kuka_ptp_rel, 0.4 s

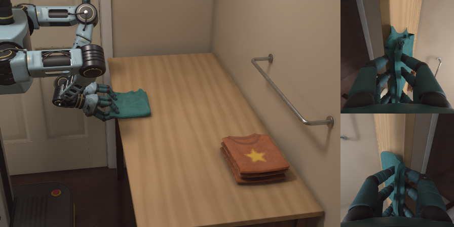R joints 95 1 -141 123 -163 101 147, 431 -52 797, 93 -1 -37, -37 0 -93, 2, tips 19 -7 132, 19 12 132, -19 14 130, -19 -4 131. L joints 97 1 -143 124 -163 100 149, 430 57 796, 92 0 -38, 38 0 92, 3, tips 19 6 132, 19 -13 133, -19 -11 132, -19 10 133. Torso joints 611. Base. Camera 329 -1621 1732, 18 84 -52, 98 -19 3

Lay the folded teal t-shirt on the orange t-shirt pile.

R: PTP_REL {A1 4.02, A2 3.23, A3 2.89, A4 4.03, A5 2.75, A6 -2.88, A7 -2.46}
R: GRIP(0.0)
L: PTP_REL {A1 3.65, A2 2.71, A3 2.93, A4 3.75, A5 2.81, A6 -1.75, A7 -2.15}
L: GRIP(0.0)
SET_base({forward 0.3, left 0.0, turn_left 0.00})
